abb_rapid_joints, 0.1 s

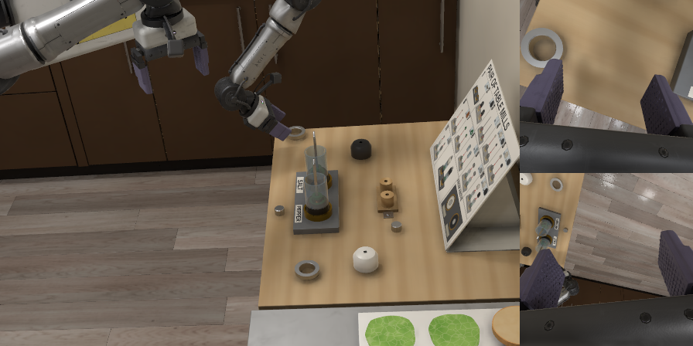R joints 94 8 -73 82 -88 108 -105, 524 34 1463, 0 0 -100, 0 -100 0, 94. L joints -14 64 -84 111 -20 -91 -9, 8 457 939, 21 68 -71, 95 -30 0, 78. Torso joints 637. Base. Camera 1762 -337 2127, -76 31 -57, 44 89 -11
T_ROB_R: MoveAbsJ [94.2,7.8,-72.5,81.7,-88.3,108.4,-105.2], vmax, fine, tool0;
T_ROB_R: g_MoveTo 94.0;
T_ROB_L: MoveAbsJ [-14.0,63.5,-83.7,110.6,-19.9,-91.5,-9.2], vmax, fine, tool0;
T_ROB_L: g_MoveTo 77.7;
Set_torso [636.9];
Set_base [0.0,0.0,0.0];

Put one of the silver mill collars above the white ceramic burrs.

T_ROB_L: MoveAbsJ [-17.7,64.9,-82.6,105.5,-17.3,-86.1,-0.6], vmax, fine, tool0;
